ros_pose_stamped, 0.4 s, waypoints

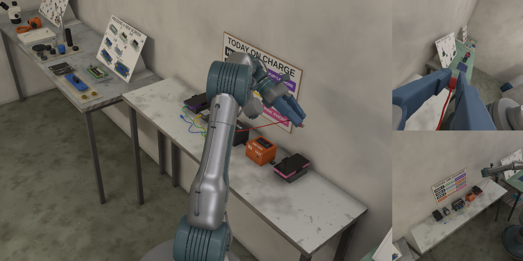R 482 269 1265, 33 -84 -43, -90 -42 14, 14. Base. Camera -243 -603 2024, 31 74 -59, 93 -38 1
pose: {position: {x: 0.4819, y: 0.2685, z: 1.2649}, orientation: {x: 0.734, y: -0.421, z: 0.417, w: 0.333}}
gripper: {position: 0.0142}
base: {forward: 0.0000, left: 0.0000, turn_left: 0.000}

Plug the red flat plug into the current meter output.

pose: {position: {x: 0.4816, y: 0.2687, z: 1.2652}, orientation: {x: 0.734, y: -0.421, z: 0.417, w: 0.333}}
gripper: {position: 0.0075}
base: {forward: 0.0000, left: -0.0002, turn_left: 0.000}
